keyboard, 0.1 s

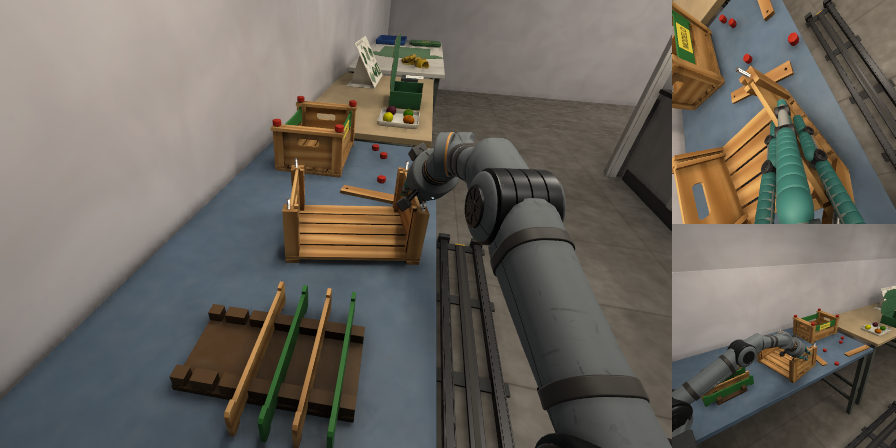R 214 450 810, -1 68 73, 100 2 0, 31. Base. Camera 1361, 2 56 83, 100 -3 0

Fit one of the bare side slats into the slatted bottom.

> r2 s1 z9
